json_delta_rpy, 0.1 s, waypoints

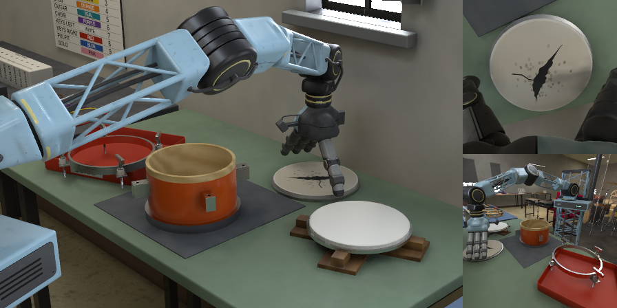R 966 -173 825, 2 2 -100, 66 75 3, 152, tips 0 -120 156, 30 126 155, 0 126 155, -30 126 155. Camera -557 -877 1555, 79 49 -37, 52 -86 -3

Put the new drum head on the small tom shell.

{"arm": {"position": {"x": -23.7, "y": -21.8, "z": 67.6}, "rotation": {"roll": -0.3, "pitch": 0.3, "yaw": -0.3}, "thumb": {"thumb_x": 0.0, "thumb_y": -0.6, "thumb_z": -0.5}, "index": {"index_x": 0.0, "index_y": 0.2, "index_z": 0.3}, "middle": {"middle_x": 0.0, "middle_y": 0.0, "middle_z": 0.2}, "ring": {"ring_x": 0.0, "ring_y": 0.2, "ring_z": 0.3}}}
